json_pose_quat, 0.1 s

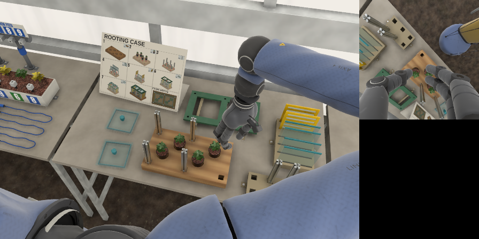R 613 -356 288, 0 3 -100, -69 72 2, 30, tips 0 -27 177, 15 25 178, -15 26 178. Base. Camera 31 -343 1111, 59 17 -79, 27 -96 -1
{"arm": {"position": [0.613, -0.356, 0.288], "rotation": [0.004, -0.375, 0.927, 0.014], "gripper": 0.030, "thumb": [0.000, -0.027, 0.177], "index": [0.015, 0.025, 0.178], "middle": [-0.015, 0.026, 0.178]}, "base": [0.000, 0.000, 0.000]}

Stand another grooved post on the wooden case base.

{"arm": {"position": [0.620, -0.406, 0.282], "rotation": [0.002, -0.381, 0.925, 0.008], "gripper": 0.031, "middle": [-0.015, 0.025, 0.178]}, "base": [0.000, 0.000, -0.001]}
